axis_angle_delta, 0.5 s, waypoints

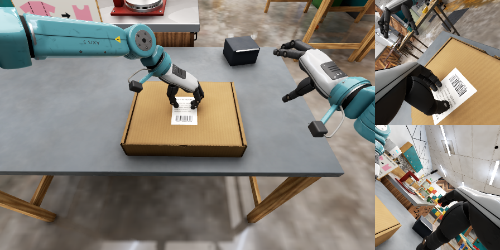R 552 -238 200, 67 21 -71, 68 22 70, 96, tips 15 -12 123, 21 106 124, 4 106 125. L 568 9 81, 8 0 -100, 0 100 0, 35, tips 15 -22 124, 21 -72 125, 4 -72 125. Base. Head 0 52. Camera 171 0 487, 62 0 -79, 0 -100 0

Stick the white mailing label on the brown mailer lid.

right position: 0.0 0.0 0.0; thumb: 0.0 0.0 0.0; index: 0.0 0.0 0.0; middle: 0.0 0.0 0.0
left position: 2.2 0.0 -0.1; rotation: -0.26 -0.84 0.48 0.1; gripper: 3.5; thumb: 0.0 0.0 0.0; index: 0.0 0.0 0.0; middle: 0.0 0.0 0.0
